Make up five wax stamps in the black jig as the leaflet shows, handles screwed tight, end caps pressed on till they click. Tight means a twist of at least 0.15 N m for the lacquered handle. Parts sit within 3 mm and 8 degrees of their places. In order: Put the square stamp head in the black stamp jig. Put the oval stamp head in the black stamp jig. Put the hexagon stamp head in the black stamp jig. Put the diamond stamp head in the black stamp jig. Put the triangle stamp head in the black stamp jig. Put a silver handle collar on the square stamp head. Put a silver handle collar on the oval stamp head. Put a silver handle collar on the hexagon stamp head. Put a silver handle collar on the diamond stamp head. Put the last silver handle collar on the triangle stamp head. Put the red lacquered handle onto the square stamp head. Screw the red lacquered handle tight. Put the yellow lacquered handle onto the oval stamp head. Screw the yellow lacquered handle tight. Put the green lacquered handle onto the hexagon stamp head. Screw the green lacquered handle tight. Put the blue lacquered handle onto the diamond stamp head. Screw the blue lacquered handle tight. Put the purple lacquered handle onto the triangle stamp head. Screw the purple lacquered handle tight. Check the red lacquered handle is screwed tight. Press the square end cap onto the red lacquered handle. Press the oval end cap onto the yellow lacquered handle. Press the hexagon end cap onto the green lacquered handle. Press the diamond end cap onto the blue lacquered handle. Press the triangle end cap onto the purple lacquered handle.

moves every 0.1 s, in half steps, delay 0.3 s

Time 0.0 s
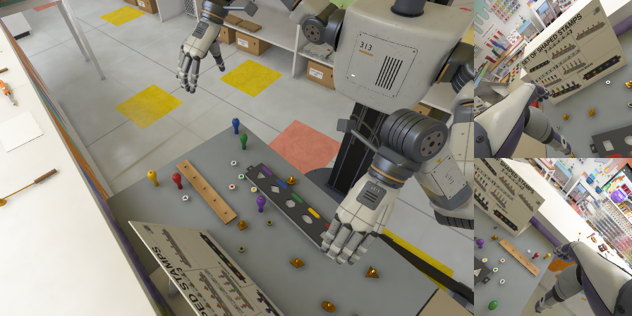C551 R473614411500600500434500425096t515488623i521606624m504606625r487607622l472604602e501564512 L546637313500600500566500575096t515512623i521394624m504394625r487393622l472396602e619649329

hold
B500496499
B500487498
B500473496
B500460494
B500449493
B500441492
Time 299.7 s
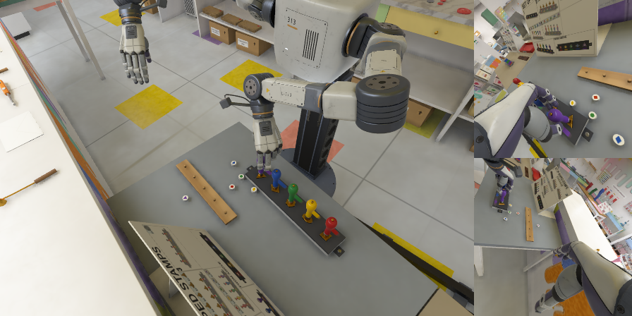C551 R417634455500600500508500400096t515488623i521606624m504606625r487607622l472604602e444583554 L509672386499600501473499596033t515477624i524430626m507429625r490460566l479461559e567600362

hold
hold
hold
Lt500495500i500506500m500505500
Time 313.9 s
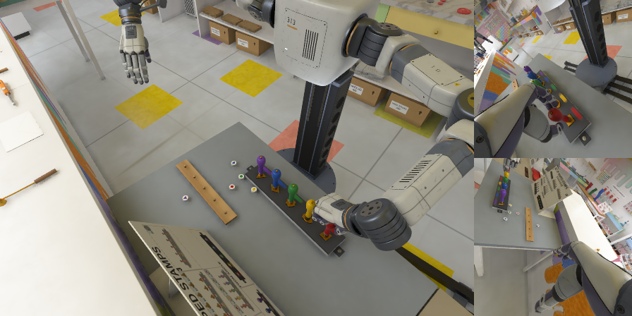C551 R417634455500600500508500400096t515488623i521606624m504606625r487607622l472604602e444583554 L552672333500600500546500411034t515477624i523429626m506429625r490460565l478461559e619609360

L497500499
hold
hold
Lt500496500i500506500m500504500
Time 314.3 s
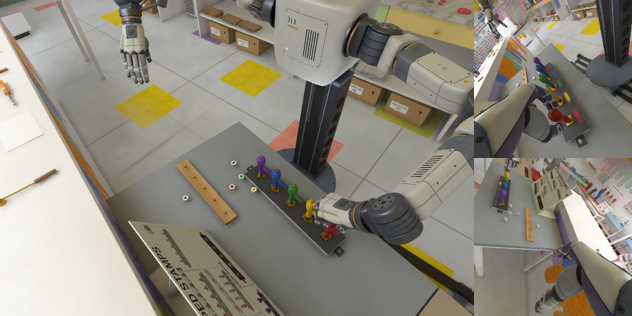C551 R417634455500600500508500400096t515488623i521606624m504606625r487607622l472604602e444583554 L552672333500600500562500421034t515477624i523429626m506429625r490460566l478461559e625608361

Lt500490500m500510500
Lt500496500i500506500m500505500
Lt500496500i500505500m500505500
L500500500500498500500t500492498i500505499m500503498r500500499
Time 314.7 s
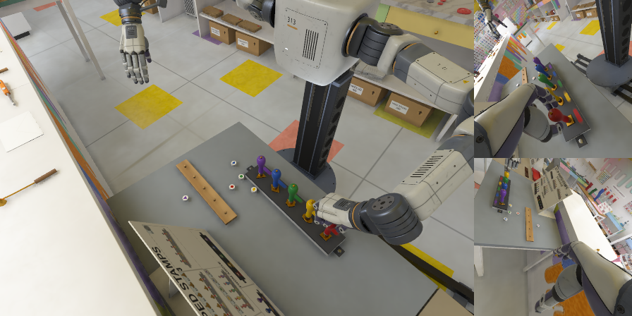C551 R417634455500600500508500400096t515488623i521606624m504606625r487607622l472604602e444583554 L552672333500600500562500421029t515475624i523432626m506431625r490460566l478461559e625608361

Lt501481494i499509497m500508496r500500497l501500498
L502502499500502500500t503472489i498513495m499512494
L500502500500514500500r500500497l501500497
L500502500500528500500t502473490i498514495m499514495r500500497
L500502500500534500500i498515495l500500498
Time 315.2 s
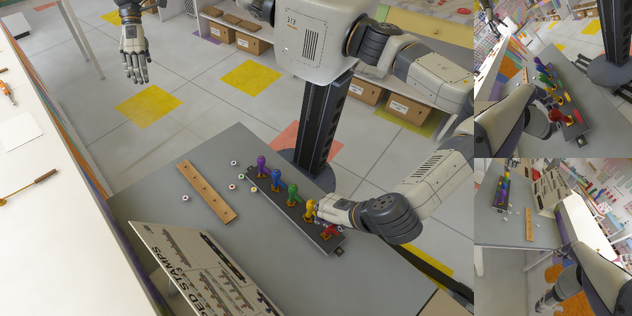C551 R417634455500600500508500400096t515488623i521606624m504606625r487607622l472604602e444583554 L552672333500600500562500422021t515472624i524436626m506435625r490460565l479461559e625608361

L500502500500532500500t500474490r500500497l500500498
L500502500500526500500
L500502500500522500500m501512495r500499497l500499498
L500502500500516500500
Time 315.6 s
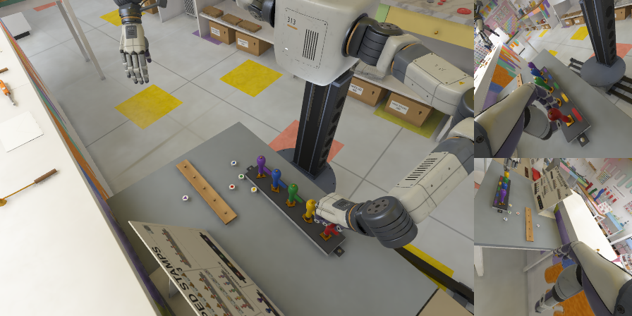C551 R417634455500600500508500400096t515488623i521606624m504606625r487607622l472604602e444583554 L552672333500600500549500413019t517470624i524437625m505436625r490460561l479461556e621609360

L500502500500510500500t496474490r500499498l500499498
L500502500502496499500e497496499
L500502500502484499500t495474490r499499498l500499498e510494503
L502502499500484500500
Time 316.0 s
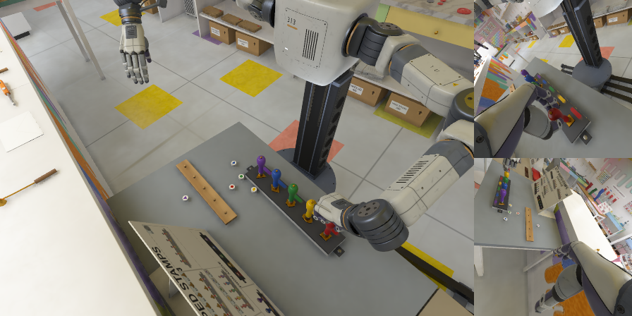C551 R417634455500600500508500400096t515488623i521606624m504606625r487607622l472604602e444583554 L552672333500600500535500406018t520470624i524437625m506437625r490459558l479460553e617609359

hold
hold
Lt495474490i497513496r500499500
Lt496479493i498511497m500510496
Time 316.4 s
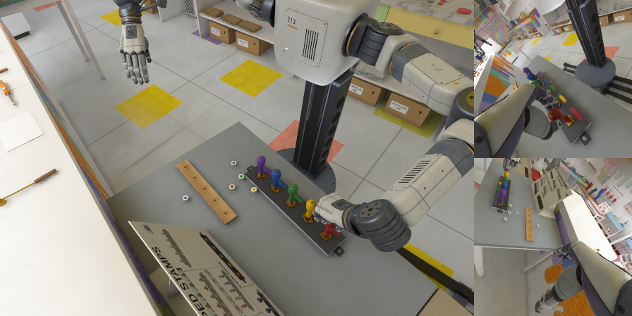C551 R417634455500600500508500400096t515488623i521606624m504606625r487607622l472604602e444583554 L552672333500600501540501408019t519470624i524437625m506437625r490458556l478459552e618608359

Lt498492498i499504499m500504499
Lt500501500i500499500m500499500r500501500
Lt500503500i500497500m500497500
Lt500504500i500495500m500495500
L500502500t498511500i500489500m500489500r500501502l501502502
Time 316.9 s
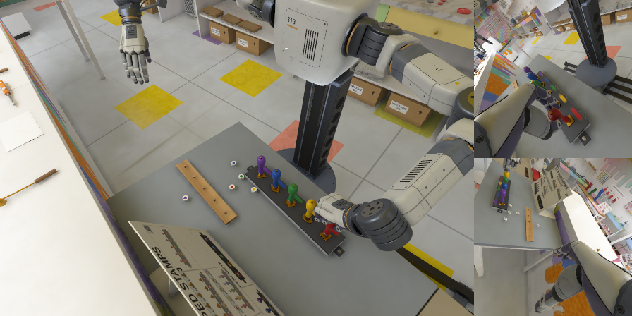C551 R417634455500600500508500400096t515488623i521606624m504606625r487607622l472604602e444583554 L552672333500600500542500409019t518471624i524437625m506436625r490458556l478458551e619608359

Lt497509500r500501506l501502505
Li500494500m500495500r500501505l501502505
Ll500501503
Lt499500500r500500502l500500502
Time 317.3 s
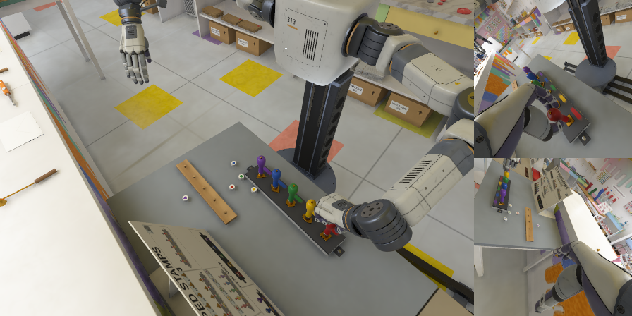C551 R417634455500600500508500400096t515488623i521606624m504606625r487607622l472604602e444583554 L552673333500600500541500409031t518476624i524430626m506430625r490459556l478459551e619608359

L500498500r500500502l500500502
L500488500r500500502
L500474500r500500502l500500502
L500464500r500500502
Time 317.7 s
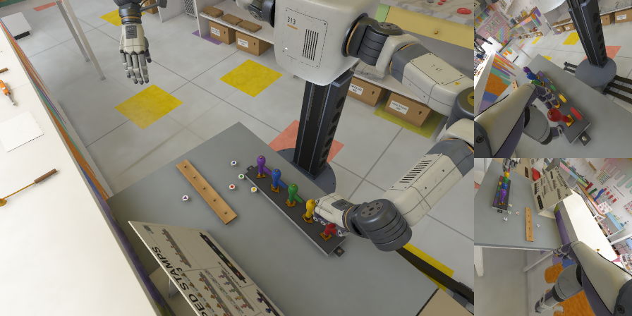C551 R417634455500600500508500400096t515488623i521606624m504606625r487607622l472604602e444583554 L552673333500600500541500409043t516482624i524424626m506425625r490460562l479461557e619608359

L500464500r500500502
L500476500
Lr500500501l501500501
hold
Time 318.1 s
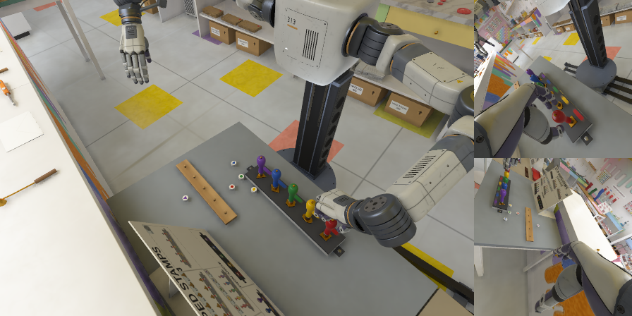C551 R417634455500600500508500400096t515488623i521606624m504606625r487607622l472604602e444583554 L552667333500600500541500409042t515482624i524424626m506425625r490460565l478461559e619607360

hold
Lt499501500i499499500
Lt499506501i498492501m500509495
Lt499517501i495481501m499521482
Lt500525500i495477500m500529463
Lt501524498i494479497m501521458
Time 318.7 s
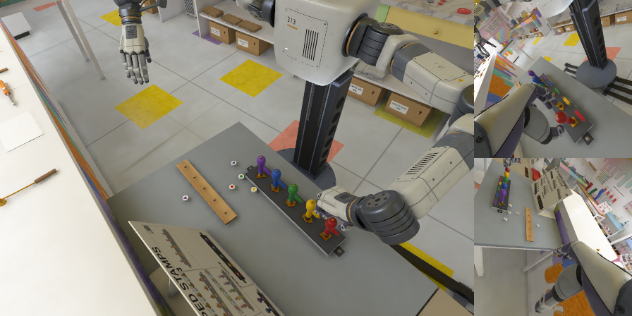C551 R417634455500600500508500400096t515488623i521606624m504606625r487607622l472604602e444583554 L552665333500600500541500409042t515482624i524424626m506425625r490460566l479461560e620606360

Li495488497m501510470
hold
Lm500500495
Lm500500498
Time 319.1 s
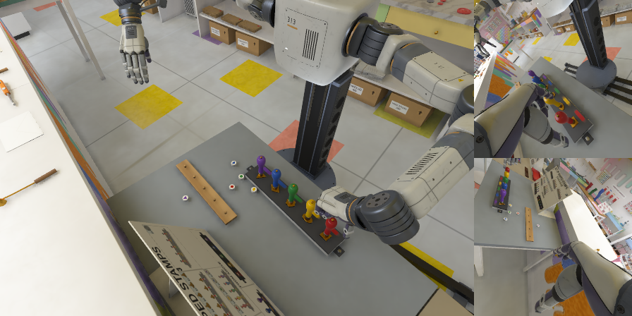C551 R417634455500600500508500400096t515488623i521606624m504606625r487607622l472604602e444583554 L552665333500600500541500409064t515506625i518399626m506455589r490460566l479461560e619606360

L498492501t500486501i500510501
L497476503t500484501i500516501
L486468509500498500500t500486499i500516497
L468476522500496500500t500491493i500513488
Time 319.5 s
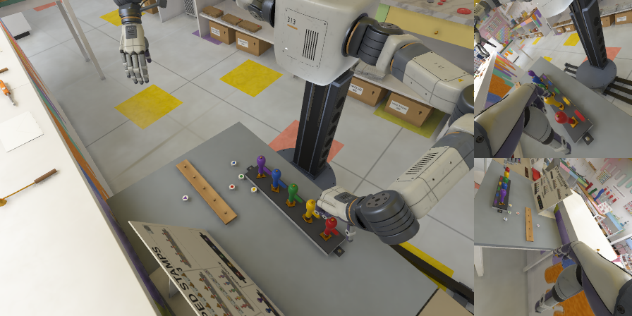C551 R417634455500600500508500400096t515488623i521606624m504606625r487607622l472604602e444583554 L552665333500600500541500409071t515512623i515395624m506456575r490460566l479461560e619606360

L449488535500492500500t500489486i501512483e484486497
L435496543500490500500t500490484i501510487
L428498547500490500500t501490489i501510494
L428500549500490500500t501492496i500503500
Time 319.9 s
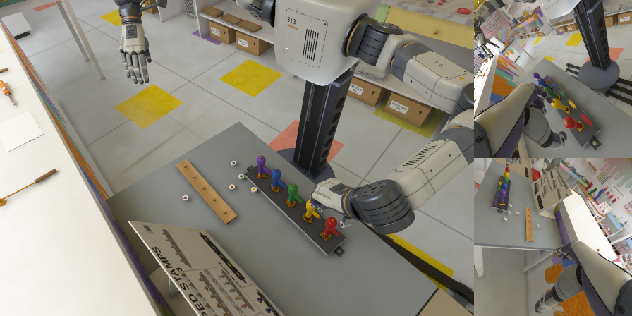C551 R417634455500600500508500400096t515488623i521606624m504606625r487607622l472604602e444583554 L547660336500600500543500410041t516493621i515417617m506456575r490460566l479461560e619605360

L430500547500490500500t500495498i500503499m500500499r500500499l500500499
L426500548500490500500t500497499i500504500m500500499r499500500l500500499e462490495
L427502550501490502500t500498499m501500500r500500501l499500500e460488495
L428500549501490502500t501498500m500500501r500500501l500500501e461488497
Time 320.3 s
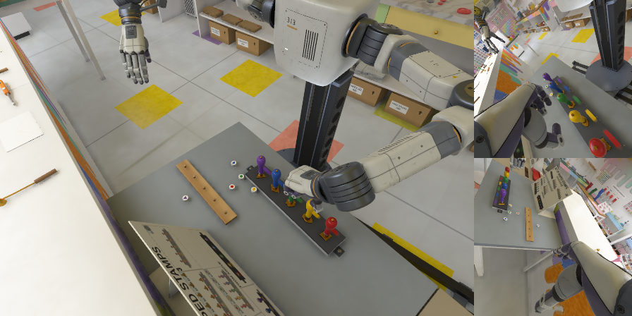C551 R417634455500600500508500400096t515488623i521606624m504606625r487607622l472604602e444584554 L533660346500600500550500413024t517480608i516427608m506456575r490460566l479461560e614603359

L428500549500488500500i500501500e459492498
L428498547500488500500t500498499i501504498m499500500r500500499l501500500e453492498
L428504547501490502500t500493497i501509496m500500497r500500497l501500497e453494500
L428510547501490502500t500499500i500499500m500500499r500500499l500500499e449496501
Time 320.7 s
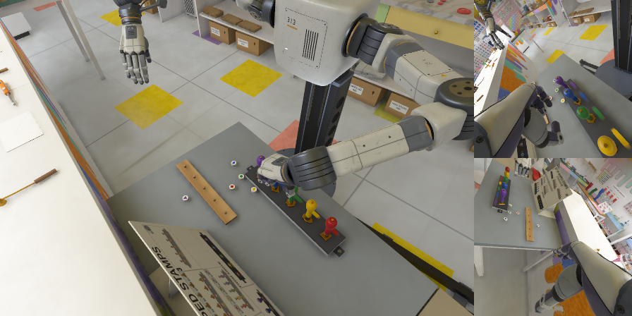C551 R417634455500600500508500400096t515488623i521606624m504606625r487607622l472604602e444583554 L519660355500600500555500417019t517478607i517431608m507456574r490460566l478461560e605601358

L428524547500490500500m500500501r500500501e446502503
L428548549498490501500i499495502m500500502l500500502e439512503
L430572547499490503500e436522504
L436588542501490502500
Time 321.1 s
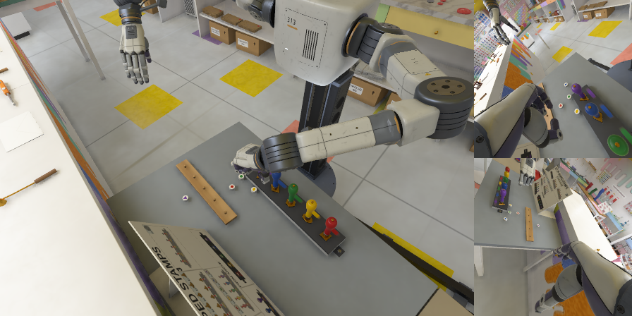C551 R417634455500600500508500400096t515488623i521606624m504606625r487607622l472604602e444583554 L502661366501600501563500422013t517473606i518434607m506457573r490460565l479461558e594600357

L450594533500492500500
L471594521
L488580509e478540504
L496558501e486526503
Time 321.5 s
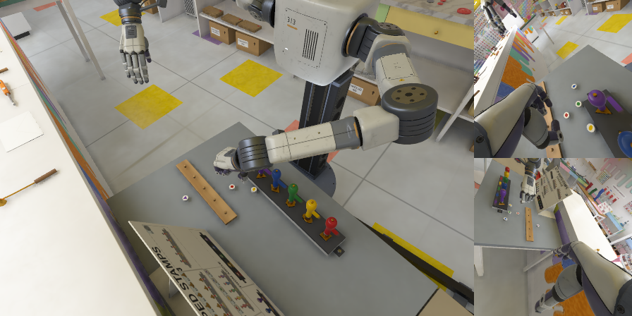C551 R417634455500600500508500400096t515488623i521606624m504606625r487607622l472604602e444583554 L488676375501600500568500426017t517475607i517431608m506457574r490460566l479461560e581604358

L498534501
L500514500
hold
hold
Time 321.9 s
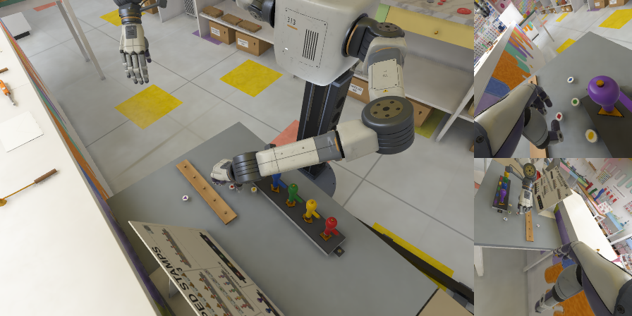C551 R417634455500600500508500400096t515488623i521606624m504606625r487607622l472604602e444583554 L485691377501600500568500427017t517475607i517431608m506457574r490460566l479461560e574612359

hold
L502500499
L502504499
L502510499
L500516500
L500522500
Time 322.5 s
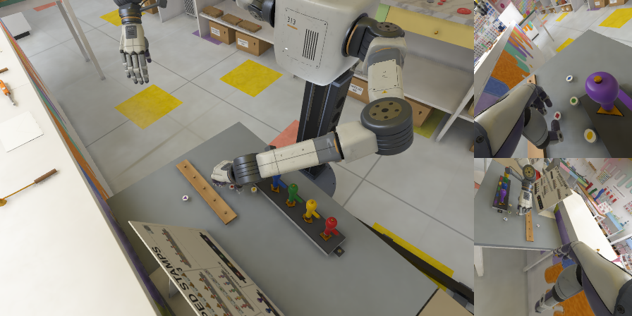C551 R417634455500600500508500400096t515488623i521606624m504606625r487607622l472604602e444583554 L485692377500600500568500427017t517475607i517431608m506457574r490460566l479461560e574613359

L500524500
L500520500
L500510500
L500504500
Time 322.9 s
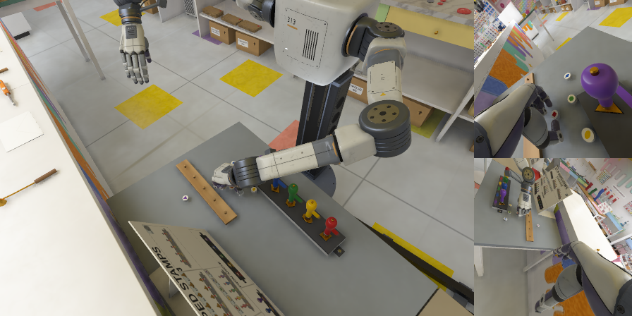C551 R417634455500600500508500400096t515488623i521606624m504606625r487607622l472604602e444583554 L485696377501600500568500427017t517475607i517431608m506457574r490460566l479461560e574615359

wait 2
Lt501495500i501505500
hold
Li500505500
Lt500498500i500505500
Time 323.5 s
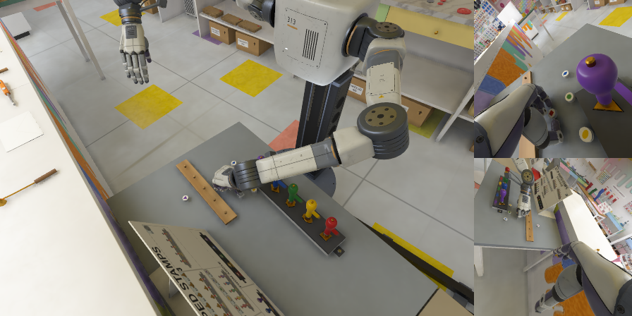C551 R417634455500600500508500400096t515488623i521606624m504606625r487607622l472604602e444583554 L485698377500600500568500427017t517475607i517431608m506457574r490460566l479461560e573617359

Li501505500
Lt500498500i501505500
Lt500500499i500501499
Lt500499498i500502498m500500499r500500499l500500499
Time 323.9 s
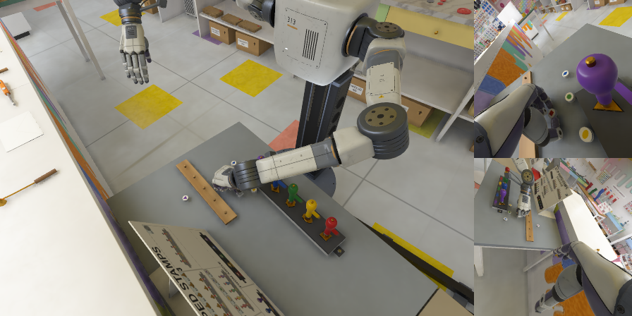C551 R417634455500600500508500400096t515488623i521606624m504606625r487607622l472604602e444583554 L485698377500600500568500427009t518470607i518437608m506457574r490460566l479461560e573617359

Lt500496498i500504498m500500497r500500497l501500497
L500494500
L500486500i501504499m500500497r500500497l501499497
L500472500t501496499i501505498m500500497r500500497l501500497
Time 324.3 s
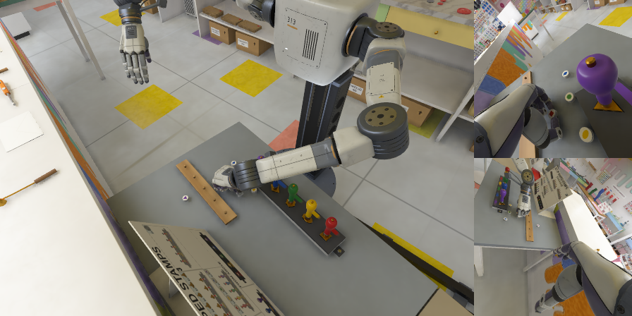C551 R417634455500600500508500400096t515488623i521606624m504606625r487607622l472604602e444583554 L485698377500600500568500427008t518470606i518439608m506457574r490460566l479461560e573617359

L500458500i501506498m500500497r500500497e509472497
L502430499500498500500m500500497r500500497l500500498e514452497
L507408495500496500500e522444496
L519394489500492500500t500496498m500500497r500499497l500500498e538442495
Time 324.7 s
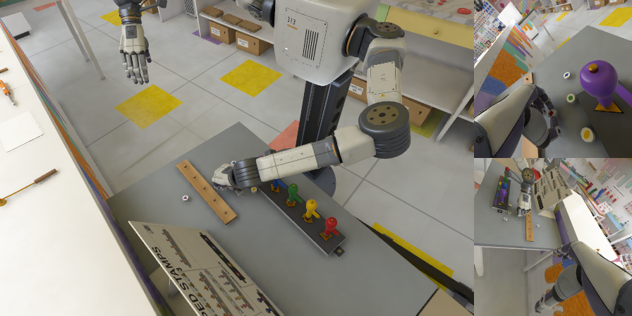C551 R417634455500600500508500400096t515488623i521606624m504606625r487607622l472604602e444583554 L485696377500600500568500427006t518469606i518439608m506457571r490460563l479461556e574616359

L533396480500488500500e556444495
L542412470502484499500m500500497r500499498l500499498e563450497
L548436468502482499500
L548466468500480500500m500499498r499499498
